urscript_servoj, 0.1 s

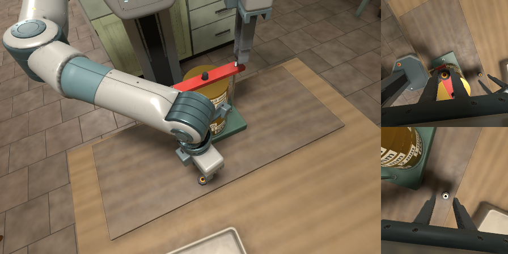R joints 90 7 -98 56 -84 82 -57, 747 -21 103, -1 3 -100, 96 27 0, 47. L joints 106 36 -89 105 -75 96 149, 573 160 298, 0 0 -100, 98 -20 0, 30. Torso joints 678. Base. Camera 944 -65 644, -53 9 -84, 33 94 -10
servoj([1.5634, 0.1202, -1.7191, 0.9738, -1.4707, 1.4248, -1.0014]) # right
rq_move(161) # right
servoj([1.8465, 0.6207, -1.5541, 1.8303, -1.3172, 1.6827, 2.5932]) # left
rq_move(195) # left
set_torso([0.678])
set_base([0.000, 0.000, 0.0000])

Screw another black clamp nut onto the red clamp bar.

servoj([1.5193, 0.0912, -1.7446, 0.9158, -1.5059, 1.3930, -1.0433]) # right
servoj([1.8454, 0.6170, -1.5547, 1.8590, -1.3091, 1.6746, 2.6486]) # left
rq_move(255) # left
set_base([0.000, 0.000, 0.0001])
